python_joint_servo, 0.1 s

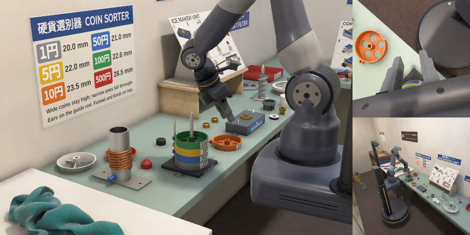R joints 4 27 114 -25 61 -37, 313 -101 161, -33 -35 -88, -76 65 2, 28. Torso joints 518. Base. Camera -88 1067 586, 41 -85 -33, -90 -44 -1
arm.servo_j([0.072, 0.466, 1.987, -0.440, 1.063, -0.652])
arm.gripper.move(0.028)
torso.move(0.518)
base.move(0.000, 0.000, 0.000)

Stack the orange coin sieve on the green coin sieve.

arm.servo_j([0.203, 0.531, 1.989, -0.537, 0.966, -0.692])
